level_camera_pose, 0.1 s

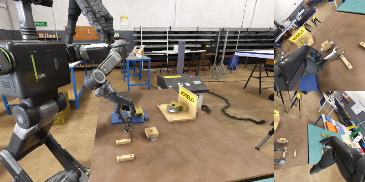R -115 -9 371, 0 100 0, 94 0 -34, 96, tips 15 -12 123, 21 106 124, 4 106 125, -13 107 122, -28 104 102. L -53 330 585, 8 100 0, -98 8 -18, 12, tips 15 -32 124, 24 -60 125, 6 -60 125, -10 -43 56, -22 -41 51. Base. Camera 394, 0 32 95, 100 1 0
R471498343500600500594500466096t500500500i500500500m500500500r500500500l500500500 L487583396508600500402508482012t500500500i500500500m500500500r500500500l500500500 B500500500

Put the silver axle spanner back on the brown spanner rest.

L487582383508600499402508483000t502479492i499508497m499511495r500500499l501500500
